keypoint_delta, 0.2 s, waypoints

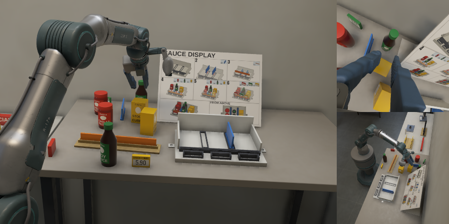R -73 427 1307, 11 83 55, 99 -15 2, 30. Base. Camera 581, 2 38 92, 100 -5 0

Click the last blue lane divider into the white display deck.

R455517528501504495501503497 B500500500
